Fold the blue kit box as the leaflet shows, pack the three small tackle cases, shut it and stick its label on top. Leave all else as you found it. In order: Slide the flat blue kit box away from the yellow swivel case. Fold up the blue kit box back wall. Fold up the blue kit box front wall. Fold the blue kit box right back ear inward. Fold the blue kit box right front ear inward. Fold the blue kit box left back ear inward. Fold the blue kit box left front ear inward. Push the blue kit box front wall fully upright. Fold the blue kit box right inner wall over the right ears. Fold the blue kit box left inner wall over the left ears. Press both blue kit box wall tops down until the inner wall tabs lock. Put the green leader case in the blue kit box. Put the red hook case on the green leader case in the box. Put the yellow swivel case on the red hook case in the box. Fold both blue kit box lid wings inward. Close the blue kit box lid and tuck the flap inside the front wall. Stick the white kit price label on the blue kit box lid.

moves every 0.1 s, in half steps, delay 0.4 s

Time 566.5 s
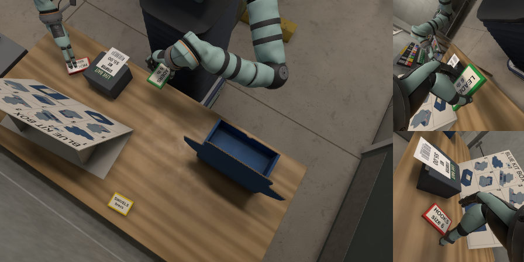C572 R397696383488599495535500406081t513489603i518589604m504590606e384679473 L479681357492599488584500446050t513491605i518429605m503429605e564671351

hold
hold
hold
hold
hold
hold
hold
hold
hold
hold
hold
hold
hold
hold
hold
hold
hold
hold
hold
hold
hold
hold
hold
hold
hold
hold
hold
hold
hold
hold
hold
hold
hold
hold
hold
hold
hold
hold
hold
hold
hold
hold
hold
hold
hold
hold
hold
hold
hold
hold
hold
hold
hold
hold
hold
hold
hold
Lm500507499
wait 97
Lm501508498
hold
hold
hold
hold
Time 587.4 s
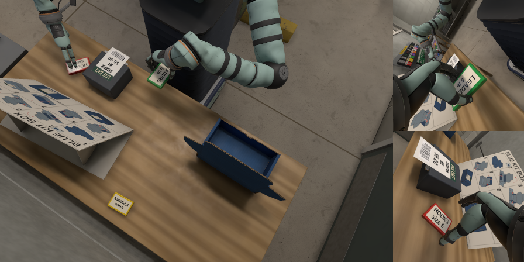C572 R397696383488599495535500406081t513489603i518589604m504590606e384679473 L479681357492599488584500446050t513491605i518429605m504429605e564671351

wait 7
Lt502480497
hold
hold
hold
hold
hold
hold
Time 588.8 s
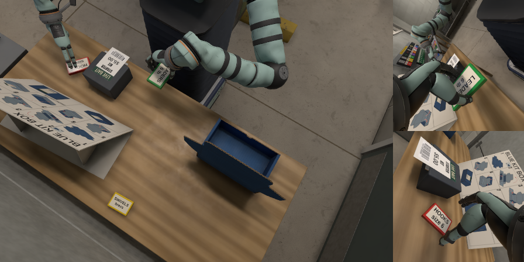C572 R397696383488599495535500406081t513489603i518589604m504590606e384679473 L479681357492599488584500446050t513491605i518429605m504429605e564671351

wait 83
Lm499507499
hold
hold
hold
hold
hold
hold
hold
hold
hold
hold
hold
hold
hold
hold
hold
hold
hold
hold
hold
hold
Lt500480496
hold
hold
hold
hold
hold
hold
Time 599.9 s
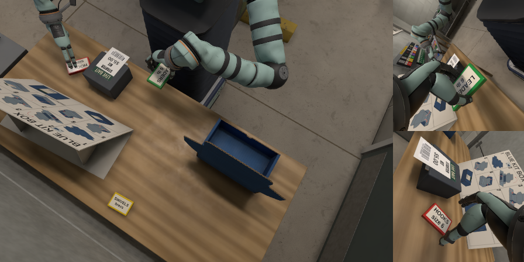C572 R397696383488599495535500406081t513489603i518589604m504590606e384679473 L479681357492599488584500446050t513491604i518429605m503429605e564671351

hold
hold
hold
hold
hold
hold
hold
hold
hold
hold
hold
hold
hold
hold
hold
hold
hold
hold
hold
hold
hold
hold
hold
hold
hold
hold
hold
hold
hold
hold
hold
hold
hold
hold
hold
hold
hold
hold
hold
hold
hold
hold
hold
hold
hold
hold
hold
hold
hold
hold
hold
hold
hold
hold
hold
Lt502480497m501507499
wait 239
Lt503480498m499507499
hold
hold
hold
Lt500480497
hold
